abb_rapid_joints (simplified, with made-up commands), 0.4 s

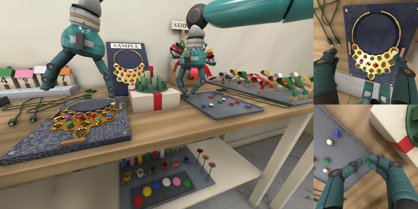R joints 89 62 -63 81 88 -90 -9, 573 -270 893, 0 1 -100, 68 73 0, 13, tips 0 -16 145, 12 15 146, -12 14 146. L joints 117 38 -92 79 -81 91 -25, 537 87 932, 0 26 -97, 2 -97 -26, 126, tips 0 75 145, 12 -74 147, -12 -74 147. Torso joints 436. Base. Head -16 23. Camera 193 -26 1009, 89 -26 -38, -28 -96 0
T_ROB_R: MoveAbsJ [89.1,62.0,-63.2,81.1,87.6,-90.3,-8.8], v10, fine, tool0;
T_ROB_R: g_MoveTo 12.6;
T_ROB_R: Set_thumb [0.0,-15.5,145.1];
T_ROB_R: Set_index [11.5,14.6,146.4];
T_ROB_R: Set_middle [-11.5,13.8,146.3];
T_ROB_L: MoveAbsJ [117.3,38.2,-92.1,79.4,-81.2,91.4,-24.7], v10, fine, tool0;
T_ROB_L: g_MoveTo 126.1;
T_ROB_L: Set_thumb [0.0,74.8,145.3];
T_ROB_L: Set_index [11.5,-74.1,146.5];
T_ROB_L: Set_middle [-11.5,-74.1,146.5];
Set_torso [435.9];
Set_base [0.0,0.0,0.0];
Set_head [-16.1,22.5];

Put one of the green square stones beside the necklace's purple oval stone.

T_ROB_R: MoveAbsJ [88.4,61.8,-63.3,81.0,87.0,-89.4,-8.9], v20, fine, tool0;
T_ROB_R: g_MoveTo 12.5;
T_ROB_R: Set_thumb [0.0,-16.0,145.0];
T_ROB_R: Set_index [11.5,14.2,146.4];
T_ROB_R: Set_middle [-11.5,13.7,146.4];
T_ROB_L: Set_thumb [0.0,74.9,145.7];
Set_base [0.1,-0.1,0.0];
